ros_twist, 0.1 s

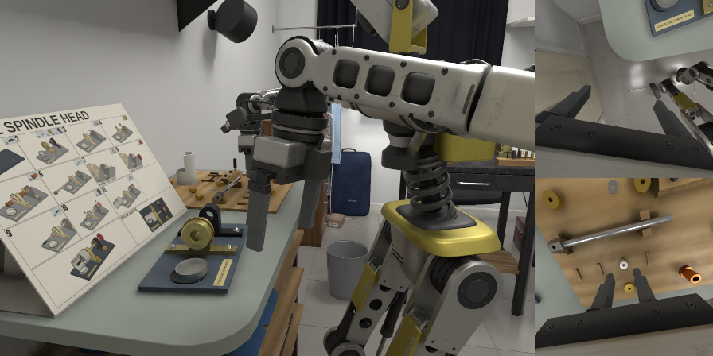R 342 -361 937, 0 0 -100, -33 -94 0, 33. L 353 320 1030, 15 0 -99, -68 -73 -10, 110. Base. Camera 427 793 1229, -11 -96 -26, -99 12 -2

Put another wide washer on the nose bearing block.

right_twist: {linear: {x: 0.000, y: -0.001, z: -0.100}, angular: {x: 0.00, y: 0.00, z: 0.00}}
right_gripper: {position: 0.033}
left_twist: {linear: {x: 0.000, y: 0.000, z: 0.000}, angular: {x: 0.00, y: 0.00, z: 0.00}}
left_gripper: {position: 0.110}
cmd_vel: {linear: {x: 0.000, y: 0.000}, angular: {z: 0.00}}
